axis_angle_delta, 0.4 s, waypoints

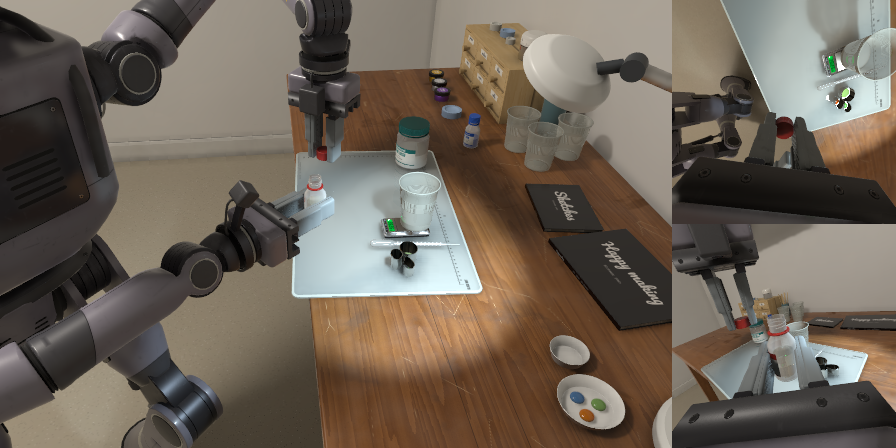R 358 332 149, 14 99 1, 99 -14 -1, 29. L 305 413 183, 0 0 -100, 98 19 0, 22. Camera 791 -167 606, -50 63 -60, 78 63 0

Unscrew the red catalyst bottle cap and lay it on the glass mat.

right position: 0.0 0.0 0.0; rotation: -0.38 -0.92 -0.05 0.2; gripper: 0.1
left position: -0.3 0.2 -10.2; rotation: 0.01 0.01 -1.00 16.0; gripper: 0.0
